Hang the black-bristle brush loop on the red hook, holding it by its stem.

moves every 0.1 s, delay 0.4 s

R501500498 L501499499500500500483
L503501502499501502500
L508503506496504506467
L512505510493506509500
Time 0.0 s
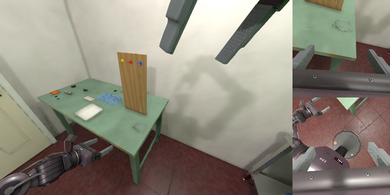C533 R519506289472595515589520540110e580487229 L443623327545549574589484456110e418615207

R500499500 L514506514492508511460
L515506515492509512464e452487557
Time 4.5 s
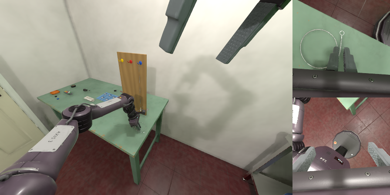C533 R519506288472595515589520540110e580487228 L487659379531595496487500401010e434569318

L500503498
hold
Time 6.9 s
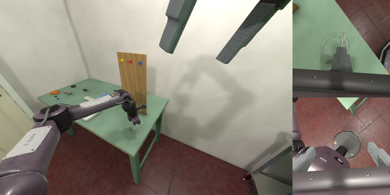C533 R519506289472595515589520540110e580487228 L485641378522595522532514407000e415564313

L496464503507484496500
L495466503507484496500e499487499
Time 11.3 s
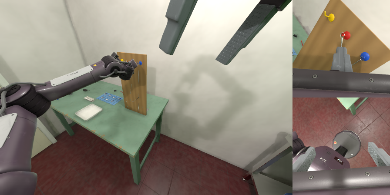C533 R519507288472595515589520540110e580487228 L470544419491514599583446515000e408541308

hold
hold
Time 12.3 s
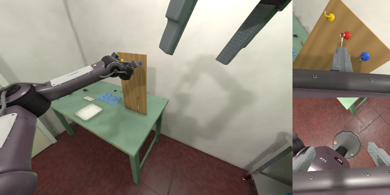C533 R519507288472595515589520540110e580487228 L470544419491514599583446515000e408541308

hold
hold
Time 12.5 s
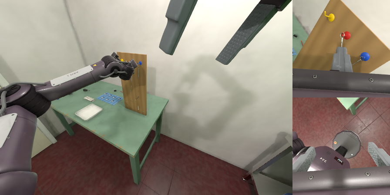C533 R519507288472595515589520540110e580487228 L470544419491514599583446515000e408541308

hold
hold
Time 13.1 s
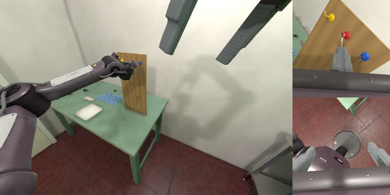C533 R519507288472595515589520540110e580487228 L470544419491514599583446515000e408541308

hold
hold
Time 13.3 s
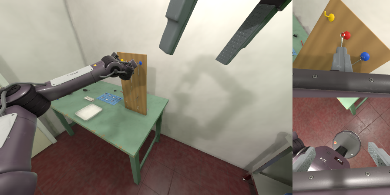C533 R519507288472595515589520540110e580487228 L470544419491514599583446515000e408541308

hold
L500500508
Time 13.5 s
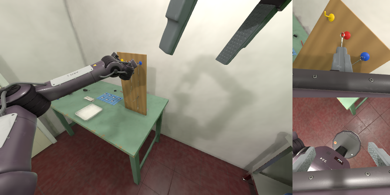C533 R519507288472595515589520540110e580487228 L470544419491514599583446515000e408541308

L499501517
L499502520
L500501518
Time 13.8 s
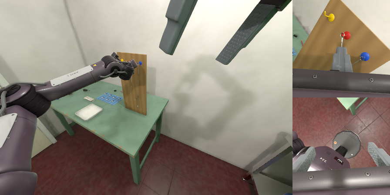C533 R519507288472595515589520540110e580487228 L470544419491514599583446515000e408541308

L502502513
L503503508
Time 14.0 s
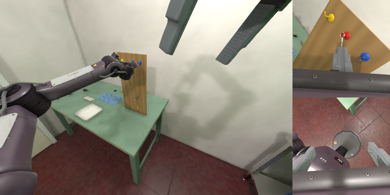C533 R519507288472595515589520540110e580487228 L470544421490514599583446516000e409541309

L504504505
L503504503
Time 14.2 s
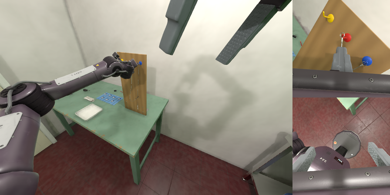C533 R519507288472595515589520540110e580487228 L469545425490514599582446516000e411541310

L503504503
L503504503
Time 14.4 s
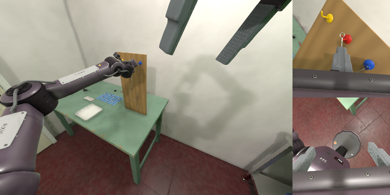C533 R519507288472595515589520540110e580487227 L469546429490514599582446516000e413541311

L503504503
L503504503
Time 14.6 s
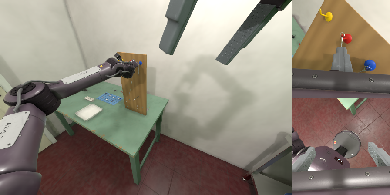C533 R519507288472595515589520540110e580487228 L470547431490514599583446516000e415542311

L504501504
L504499505
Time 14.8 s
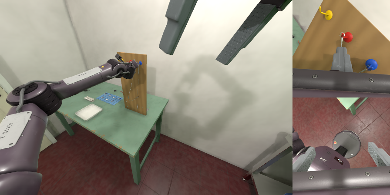C533 R519507288472595515589520540110e580487228 L470548432491514599583446515000e415542312

L504499502
hold
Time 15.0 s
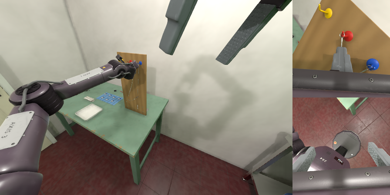C533 R519507288472595515589520540110e580487228 L471549433491514599583446515000e416542312

hold
hold
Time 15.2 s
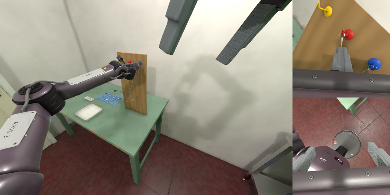C533 R519507288472595515589520540110e580487228 L472550434490514599583446516000e418543313

hold
hold
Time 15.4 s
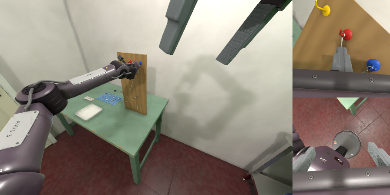C533 R519507288472595515589520540110e580487227 L472550435490514599583446516000e419543313

hold
hold
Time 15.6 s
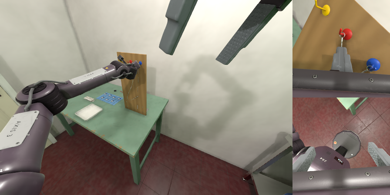C533 R519507288472595515589520540110e580487227 L472550435491514599583446515000e419543313

hold
hold
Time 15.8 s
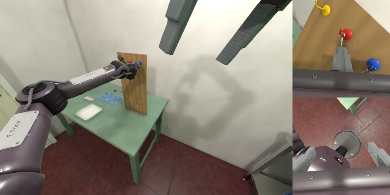C533 R519507288472595515589520540110e580487228 L472550435491514599583446515000e419543313

hold
hold
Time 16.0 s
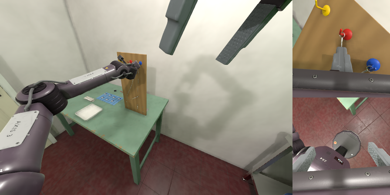C533 R519507288472595515589520540110e580487228 L472550435491514599583446515000e419543313

hold
hold
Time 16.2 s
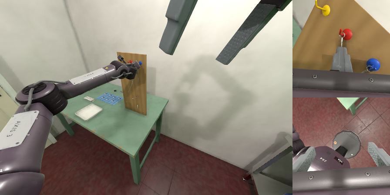C533 R519507288472595515589520540110e580487228 L472550435491514599583446515000e419543313

hold
L500499498500500500532
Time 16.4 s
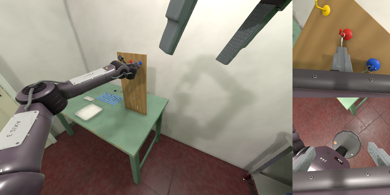C533 R519507288472595515589520540110e580487228 L472550435491514599583446515000e419543313

hold
hold
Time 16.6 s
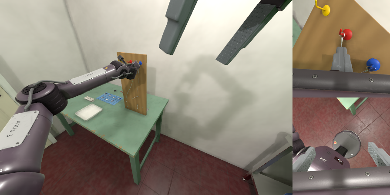C533 R519507288472595515589520540110e580487228 L472550435491514599583446515000e419543313

hold
hold
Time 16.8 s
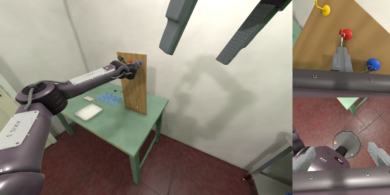C533 R519507288472595515589520540110e580487228 L472550435491514599583446515000e419543313

hold
L501498498
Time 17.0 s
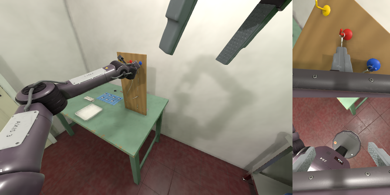C533 R519507288472595515589520540110e580487228 L472550435491514599582446516000e419543313

L501498492
L501497484
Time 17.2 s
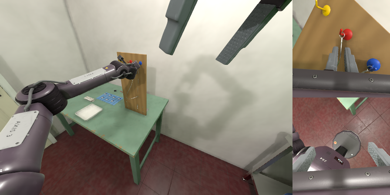C533 R519507288472595515589520540110e580487228 L472550435491514599582446516020e419543313

L498496472
L495495462
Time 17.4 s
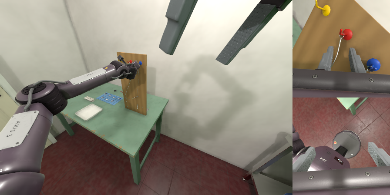C533 R519507288472595515589520540110e580487228 L472550435491514599582446516032e419543313

L490495456e475500486
L488497454
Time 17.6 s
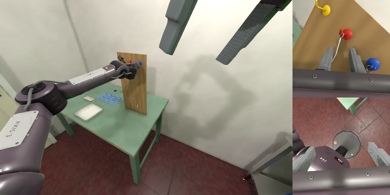C533 R519507288472595515589520540110e580487227 L472550435491514599583446516032e418543313

L490498461
L493498472
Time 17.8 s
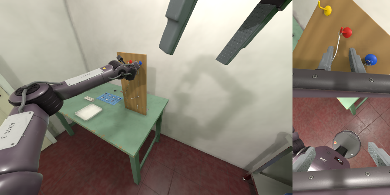C533 R519507288472595515589520540110e580487227 L472550430491514599583446515032e414543311

L497499486
hold
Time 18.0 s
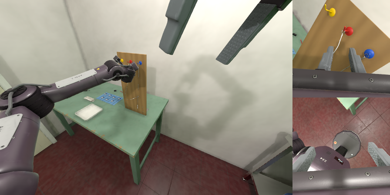C533 R519506288472595515589520540110e580487228 L470548419491513599583446515032e408543308

L501499499
hold
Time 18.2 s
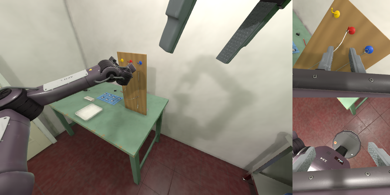C533 R519506288472595515589520540110e580487228 L468548412491513599583446515032e403544305

hold
hold
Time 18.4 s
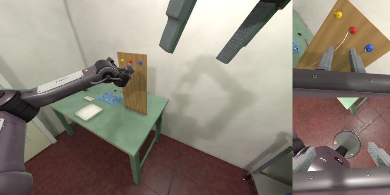C533 R519506289472595515589520540110e581487228 L467548407491514599582446515032e401544304

hold
hold
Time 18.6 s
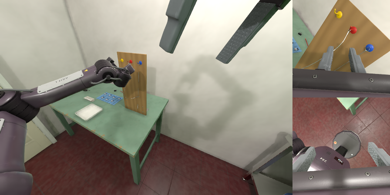C533 R519506289472595515589520540110e580487228 L467548407491514599583446515032e401544304

hold
hold
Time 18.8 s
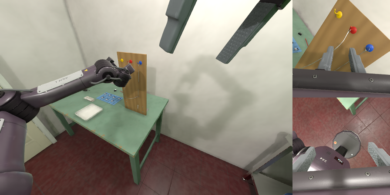C533 R519506289472595515589520540110e580487228 L467548407491514599583446515032e401544304

hold
hold
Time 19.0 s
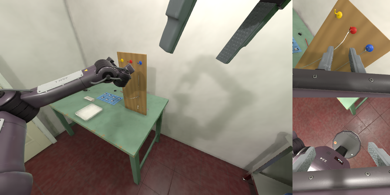C533 R519506288472595515589520540110e580487228 L467547407491514599582446515032e401544304

hold
hold
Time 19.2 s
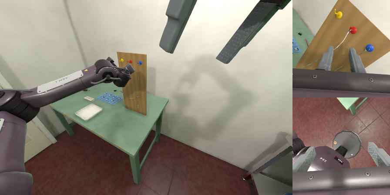C533 R519506289472595515589520540110e580487228 L467548407491514599582446516032e401544304

hold
hold
